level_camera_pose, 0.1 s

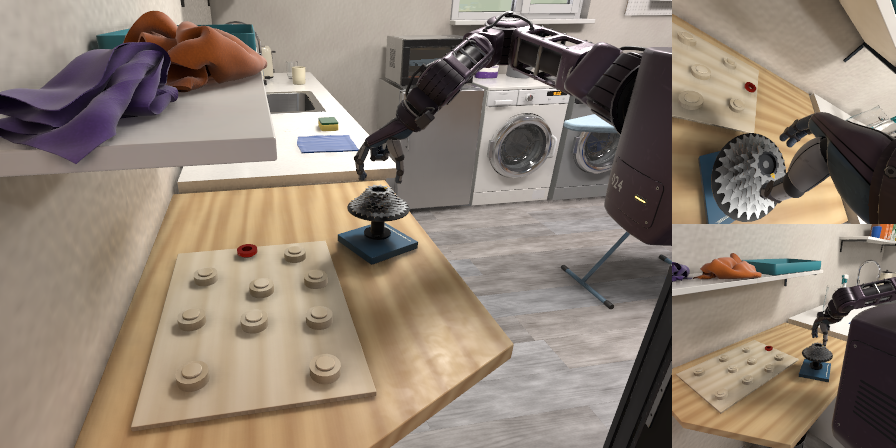R 85 301 830, 1 100 0, -94 0 35, 59, tips 12 4 105, 20 75 106, 5 75 106, -8 34 55, -18 34 49. Base. Camera 1335, 0 44 90, 100 0 0
R521575458501600500406500535059t500500500i500500500m500500500r500500500l500500500 B500500500

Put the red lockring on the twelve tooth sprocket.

R521573457501600500406501535059l501499502
